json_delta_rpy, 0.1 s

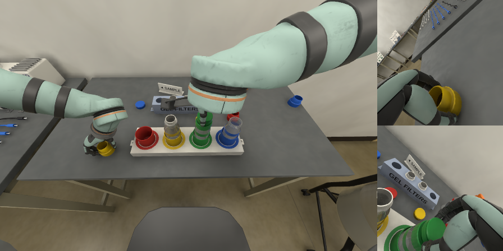R 414 -44 165, 0 0 -100, 98 -18 0, 39, tips 12 8 104, 17 59 105, 3 60 105. L 377 306 16, 0 0 -100, 34 -94 0, 41, tips 13 -12 105, 17 -67 105, 3 -65 105. Base. Head 0 43. Camera 173 1 442, 59 0 -81, 0 -100 0

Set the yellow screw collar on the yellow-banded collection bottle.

{"right": {"grip": 0.51, "thumb": {"thumb_x": -0.8, "thumb_y": -1.7, "thumb_z": 0.0}, "index": {"index_x": 0.6, "index_y": 1.5, "index_z": 0.0}, "middle": {"middle_x": -0.2, "middle_y": 1.1, "middle_z": -0.4}}, "left": {"grip": 0.32}}
